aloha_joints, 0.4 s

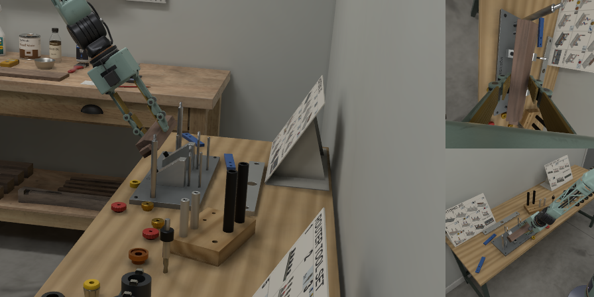R joints -4 17 131 -96 15 28, 740 -43 1001, 55 -23 -80, 74 -31 60, 49. Torso joints 13. Camera 386 -1909 1558, 28 91 -30, 96 -27 6
[-0.065, 0.303, 2.279, -1.671, 0.269, 0.488, 0.28, 0.013]

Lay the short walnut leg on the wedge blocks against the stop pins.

[-0.058, 0.343, 2.284, -1.832, 0.272, 0.649, 0.22, 0.013]
